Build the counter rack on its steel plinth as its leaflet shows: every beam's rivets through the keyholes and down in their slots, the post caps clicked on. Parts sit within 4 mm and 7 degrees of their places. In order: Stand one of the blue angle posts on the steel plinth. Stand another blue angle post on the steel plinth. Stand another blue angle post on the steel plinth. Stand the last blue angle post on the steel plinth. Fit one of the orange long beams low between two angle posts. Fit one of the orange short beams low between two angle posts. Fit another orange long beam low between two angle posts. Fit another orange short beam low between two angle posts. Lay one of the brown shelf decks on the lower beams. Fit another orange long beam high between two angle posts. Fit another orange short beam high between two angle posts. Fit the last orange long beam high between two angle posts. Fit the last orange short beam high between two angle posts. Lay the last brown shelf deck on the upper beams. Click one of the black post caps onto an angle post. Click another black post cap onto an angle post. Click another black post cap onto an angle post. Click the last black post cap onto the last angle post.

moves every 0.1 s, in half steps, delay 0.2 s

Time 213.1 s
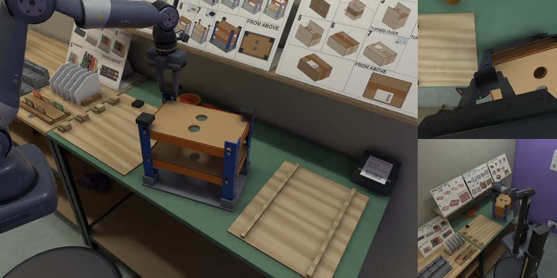C538 R473642487501600501593500464040e404558444

R498524498
R498520498
R498520498
hold
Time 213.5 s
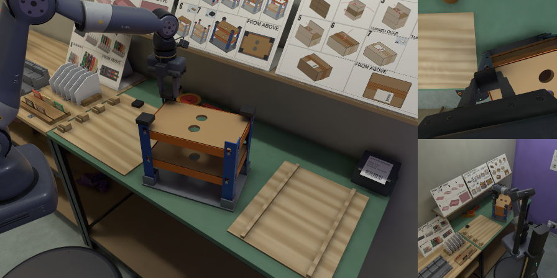C538 R473646487501600501593499464040e405558444

hold
R498512500
R498506500
R500500498
R500494498
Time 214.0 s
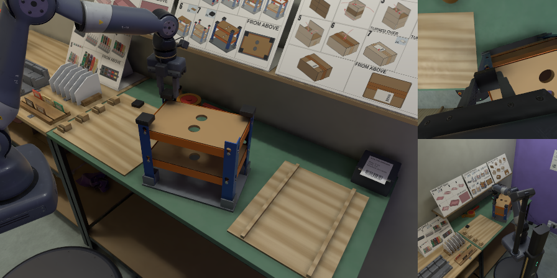C538 R473646487501600501593499464040e405558445

hold
hold
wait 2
R498496500502498500514
hold
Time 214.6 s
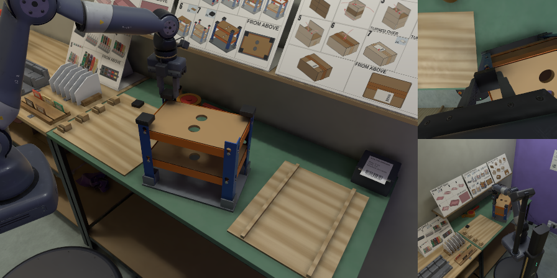C538 R473646487500600501593500464040e405558444

R498500498
hold
R500500498
hold
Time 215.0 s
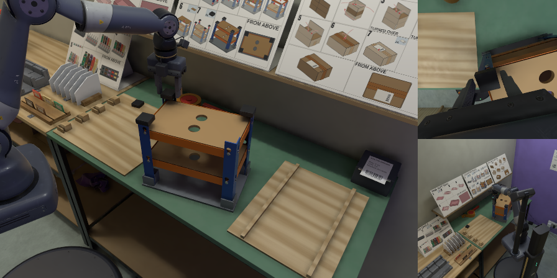C538 R473646487500600501594500465054e405558444

hold
R498474498
R496452502
R489448516
R481462531
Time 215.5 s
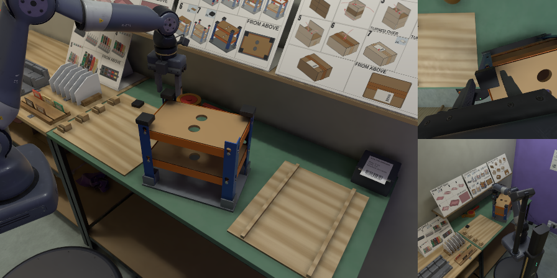C538 R473641487500600501594500465054e403557444

R468492553
R457520573500502500500
R453542578
R453554580
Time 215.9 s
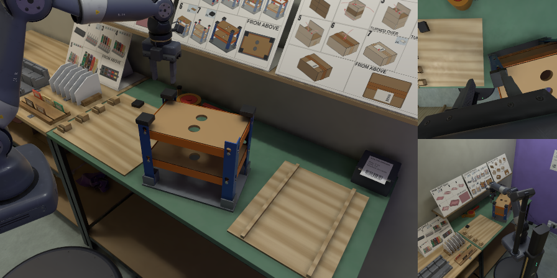C538 R467638499501600501593500464054e401558448

R455560578500502500500
R457564577
R457566577
R455566574502502500500
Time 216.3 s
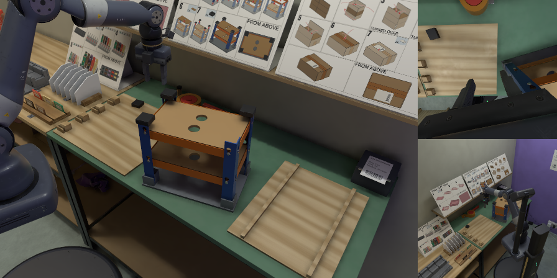C538 R457651516501600500593500463054e401563459

R455568574
R457568575500502500500
R457568575500502500500
R457566573502502500500
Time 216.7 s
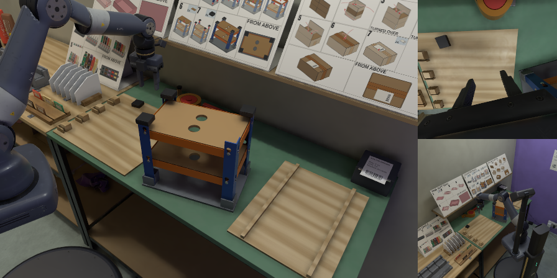C538 R448667533500600500592500462054e402572471

R457566573502502500500
R457566573500502500500
R457566573500502500500
R457566573
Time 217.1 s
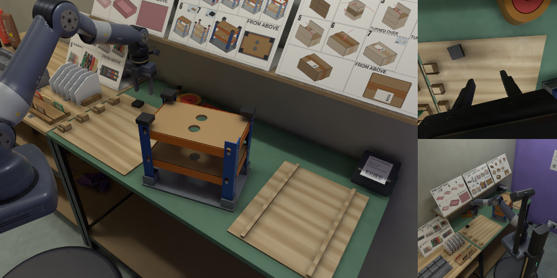C538 R438682550500600500592499460054e400584484

R460562569502502500500
R464556561
R472540545502502500500
R483526527
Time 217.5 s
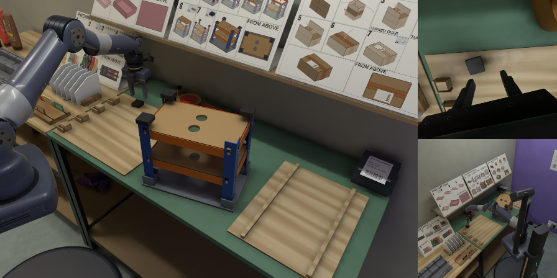C538 R430696565500600499591499459054e397601495

R492510512
R498502502500500500500
hold
hold
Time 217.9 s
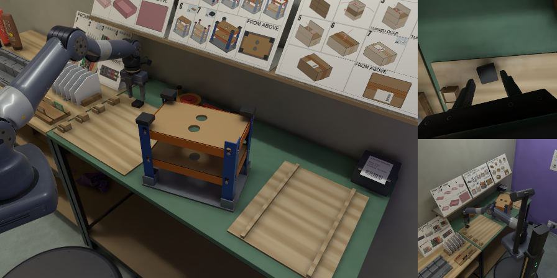C538 R428699569500600500591500458054e396606498

R500514496
R502532496
R500538496
R500528498
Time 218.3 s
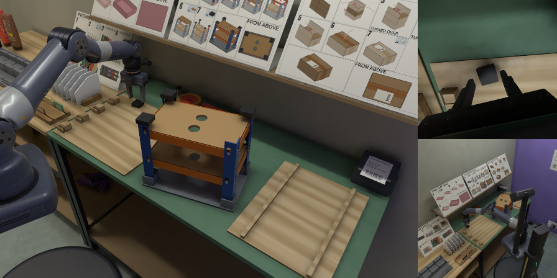C538 R428703569500600499591499458054e397609499

R500514498
hold
hold
R498498498500500500460
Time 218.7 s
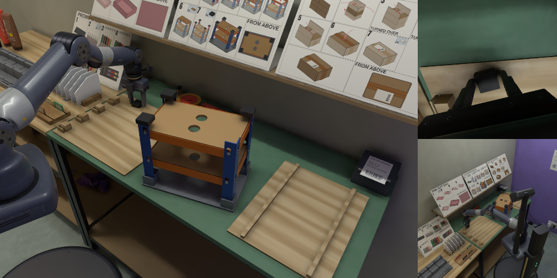C538 R428707569500600500591500458054e397611499

R498498498500500500460
R500498498500500500460
R500498498500500500460
R500498498500500500490
R498498498500500500490
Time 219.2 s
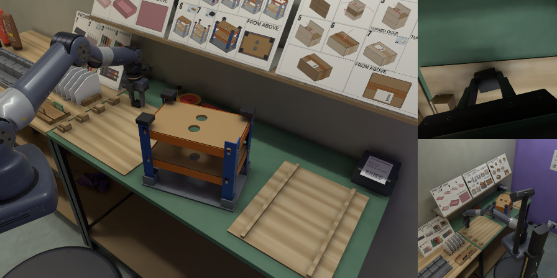C538 R428707569500600499591499458040e397611499

R498498498500500500490
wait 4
R500474494
R502450488
R509436468
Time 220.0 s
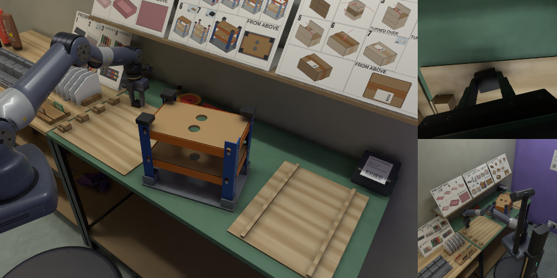C538 R428707569500600499591499458040e397610499

R514432446
R518426431
R519426423
R521426421
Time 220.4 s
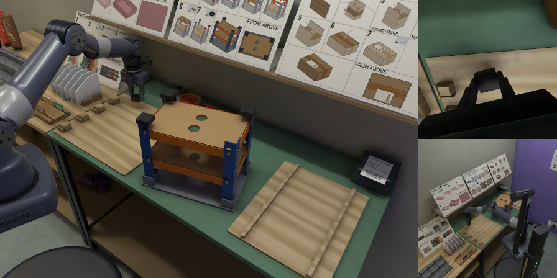C538 R430693561500600500591500458040e397593491

R521424419
R521426421
R521426421
R521424421
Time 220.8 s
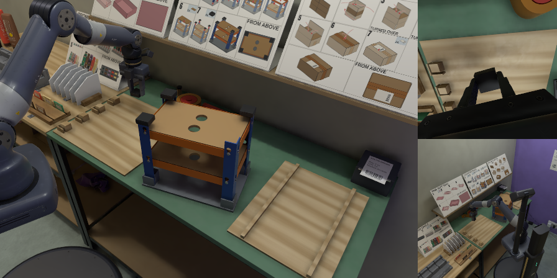C538 R434677544500600500591500458040e397575478

R521424419
R521426419
R521428419
R523428419
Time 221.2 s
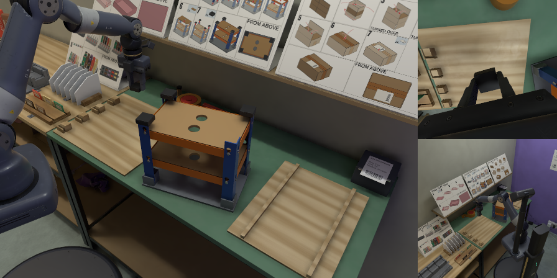C538 R439661527500600500591500458040e395562463

R525430417
R529436415
R533442411500498500500
R537452411
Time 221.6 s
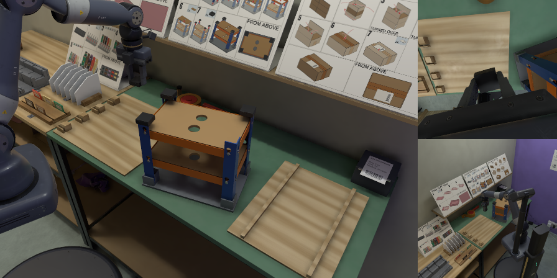C538 R444646509500600500591500458040e391554449

R539464415498498500500
R536476429498496500500
R530488447
R523496461500498500500
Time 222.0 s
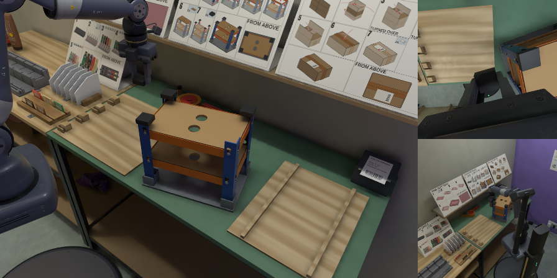C538 R452636491500600500592500460040e390550440

R525498463500498500500
R542500447500498500500
R558502430500496498500
R569502420
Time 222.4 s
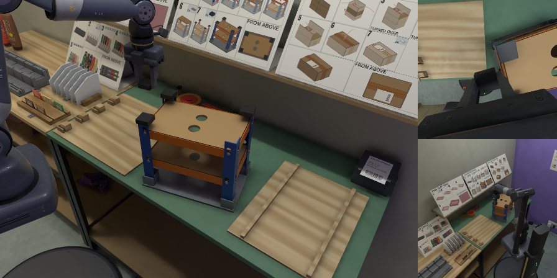C538 R459636482500600500592500462040e392551437

R575502421
R579504423498498500500
R581504427
R583504429
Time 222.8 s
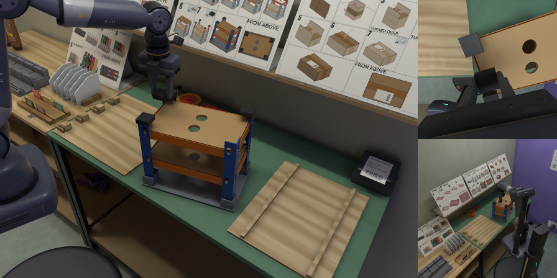C538 R474636465500600500593500463040e401553433

R585506429
R584506431
R582504433
R584504431
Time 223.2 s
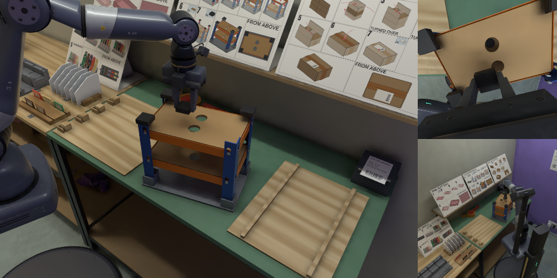C538 R492638450500600499593500464040e414560430

R582506433
R576504439
R568504444
R550502458
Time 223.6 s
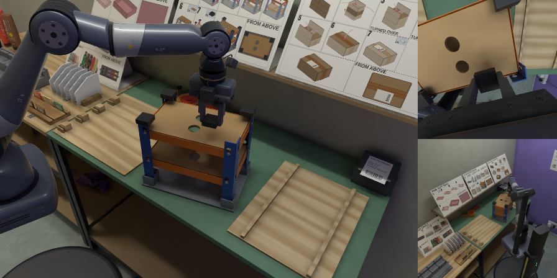C538 R511639435500600499593500464040e429573425

R531502473
R512500486
hold
R498496500
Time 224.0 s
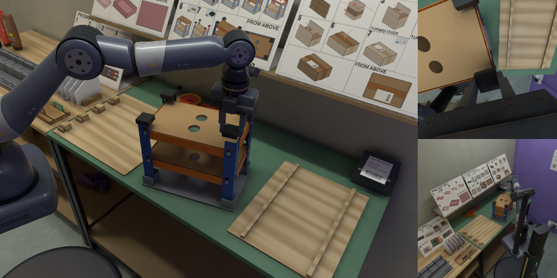C538 R521640427500600499593500464040e437582423

hold
hold
hold
hold
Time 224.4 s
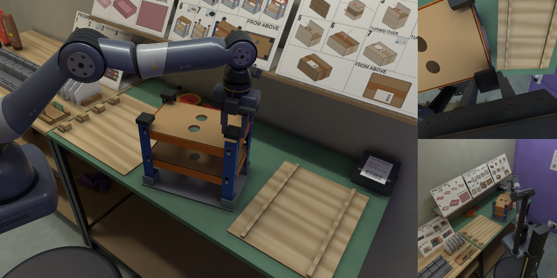C538 R521640427500600499593500464040e437582423

hold
R496498502
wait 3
R498512498504500500500
R498528498506500498500
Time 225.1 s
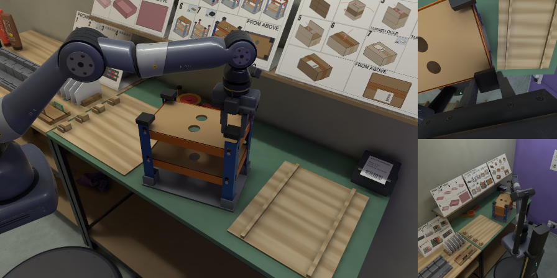C538 R521640427500600499593500464040e436581423

R500532498
R498524500
R498522500
R498520500
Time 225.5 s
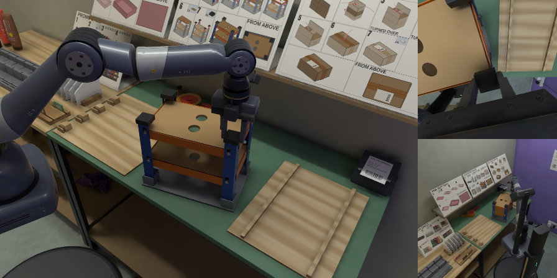C538 R521645427501600502593500464040e436581422

R498522500
hold
hold
R500512500
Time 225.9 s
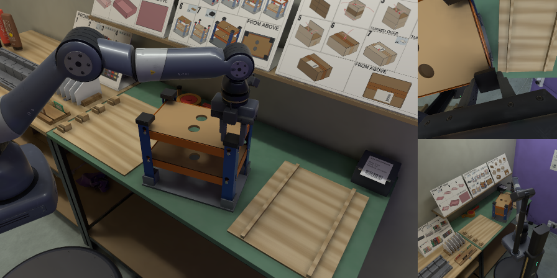C538 R521646427501600501593499464040e436581422

R500506500
R500500500
R498496500
R498494500
hold
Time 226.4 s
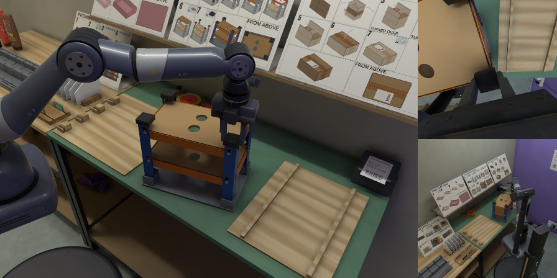C538 R521646427501600501593500464040e436581422

hold
R498496500
R498498500502500500514
hold
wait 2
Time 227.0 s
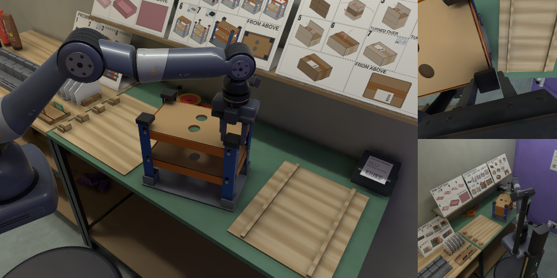C538 R521646427501600502593500464052e436581422

hold
hold
R498478500
R494456500
R482438499
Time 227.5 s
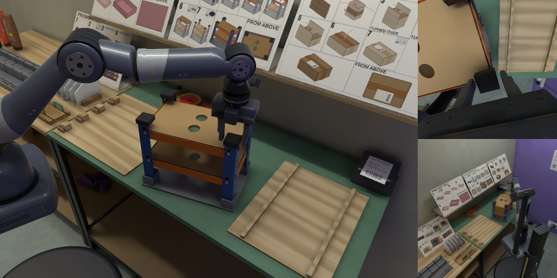C538 R521645427500600502593501464054e436581422

R466436497498500500536
R442446496
R422462495
R416474495498500502500
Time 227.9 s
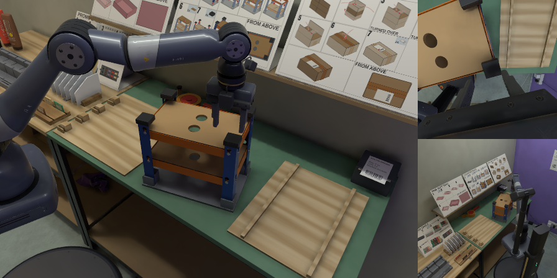C538 R514632426501600501593500464068e429572422

R422480495
R444488496
R462490497498500500500
R480496497
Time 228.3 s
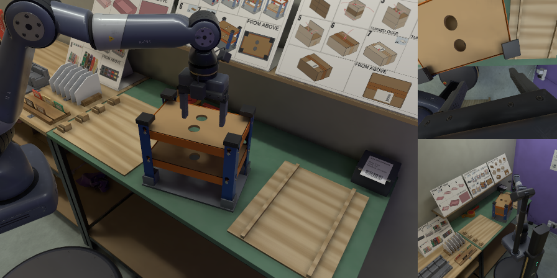C538 R499628426500600500593500464090e414560421

hold
hold
hold
R498498500
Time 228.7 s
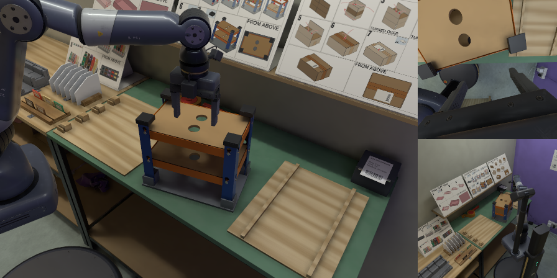C538 R496627425500600500593500464090e412558421

hold
hold
hold
hold
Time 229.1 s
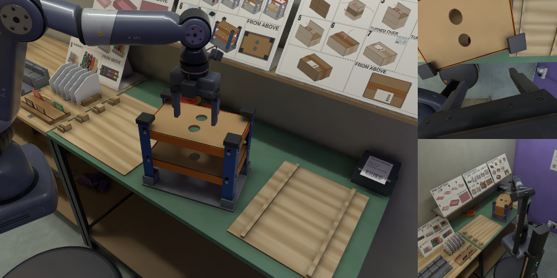C538 R496627425500600500593500464090e412558421

hold
hold
hold
hold
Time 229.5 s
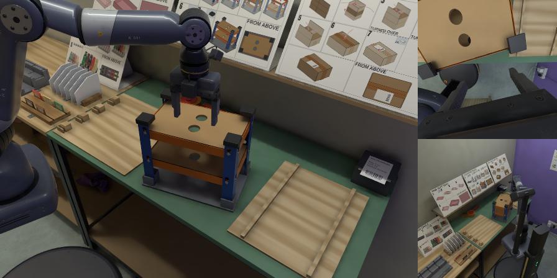C538 R496627425500600500593500464090e412558421

done
